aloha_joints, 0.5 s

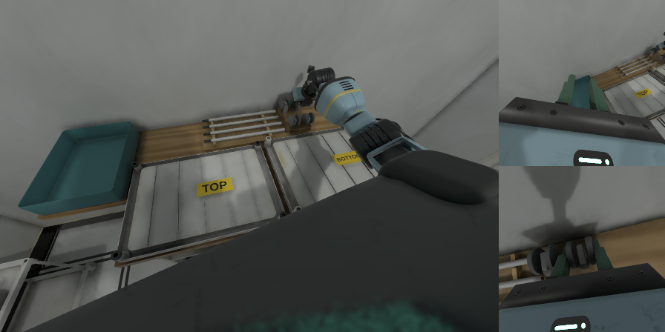R joints 78 35 -28 46 -140 60 5, 720 -510 57, 57 -11 -82, -19 -98 0, 39. L joints 61 88 22 115 -75 75 -15, 398 408 557, 87 -37 -34, -49 -75 -43, 26. Torso joints 442. Base. Head -23 54. Camera 161 -29 524, 54 -23 -81, -39 -92 0
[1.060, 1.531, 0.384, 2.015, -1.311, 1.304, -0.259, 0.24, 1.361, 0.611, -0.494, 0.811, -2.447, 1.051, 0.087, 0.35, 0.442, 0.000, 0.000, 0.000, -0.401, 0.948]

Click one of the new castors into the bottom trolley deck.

[1.061, 1.529, 0.385, 2.016, -1.312, 1.307, -0.258, 0.24, 1.370, 0.636, -0.491, 0.867, -2.440, 1.103, 0.115, 0.26, 0.442, 0.000, 0.000, 0.000, -0.401, 0.948]
